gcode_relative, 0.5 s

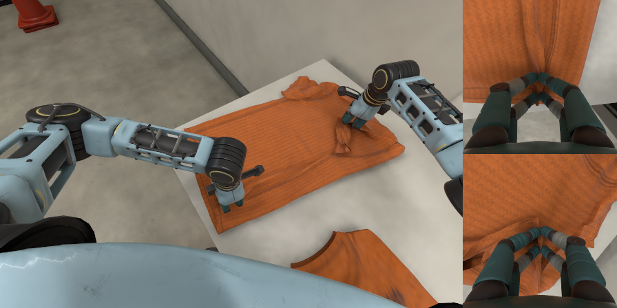R 633 -284 842, 20 -2 -98, 93 -32 20, 0, tips 17 -6 131, 19 8 132, -19 8 132, -19 -7 132. L 294 58 836, 0 0 -100, -83 -56 0, 0, tips 18 4 132, 19 -11 131, -19 -9 131, -19 6 132. Base. Head 12 60. Camera 119 13 1399, 48 10 -87, 20 -98 0

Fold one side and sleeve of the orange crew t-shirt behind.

T1 G91 G1 X0.2 Y0.6 Z-9.3 A0.0 B0.0 C0.0 S14.7
T1 M100 (thumb) -0.4 -35.0 13.1
T1 M100 (index) 0.0 44.4 21.4
T1 M100 (middle) 0.0 44.5 20.6
T1 M100 (ring) 0.0 -44.4 21.2
T2 G91 G1 X0.6 Y0.0 Z-8.2 A0.0 B0.0 C0.0 S14.7
T2 M100 (thumb) 0.0 36.9 12.9
T2 M100 (index) 0.0 -38.7 18.9
T2 M100 (middle) 0.0 -39.6 20.0
T2 M100 (ring) 0.0 43.5 21.1
